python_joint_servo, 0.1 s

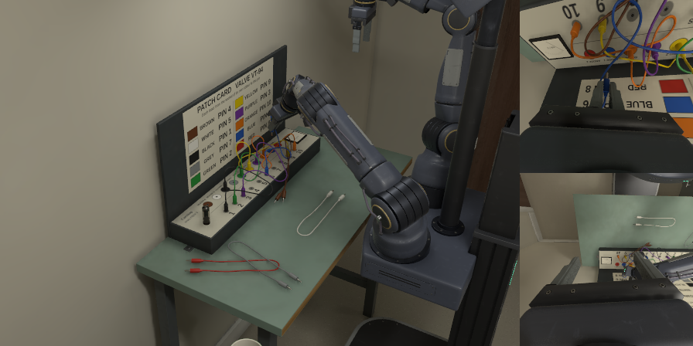R joints -41 8 -40 66 -16 108 -9, 393 -309 463, -1 0 -100, -10 100 0, 100. L joints -28 69 22 57 -66 49 54, 634 -178 160, 54 -15 -82, 26 96 -1, 11. Torso joints 517. Base. Camera -248 1397 1110, 43 -73 -53, -86 -51 0
right.servo_j([-0.709, 0.135, -0.692, 1.155, -0.276, 1.883, -0.161])
right.gripper.move(0.100)
left.servo_j([-0.489, 1.207, 0.383, 0.992, -1.152, 0.863, 0.941])
left.gripper.move(0.011)
torso.move(0.517)
base.move(0.000, 0.000, 0.000)

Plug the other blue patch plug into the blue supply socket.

left.servo_j([-0.550, 1.239, 0.232, 1.087, -1.292, 0.735, 1.247])
left.gripper.move(0.000)
